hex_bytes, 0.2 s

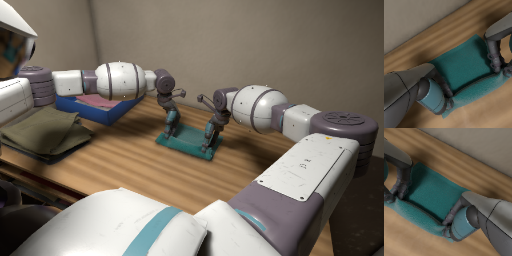R 114 643 752, -31 83 -46, 31 55 78, 3, tips 21 40 155, 30 64 155, 6 64 154. L -52 643 827, -13 83 -54, -36 -54 -76, 2, tips 22 -42 153, 30 -66 154, 6 -63 154. Base. Camera 683, 5 58 81, 100 -9 0

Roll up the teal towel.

80979B81A7C67F5801FFF7F275F81F80C8C38307FB89581080283480883E7F37FEFFB7FE88A8268067628247FC765819800800800
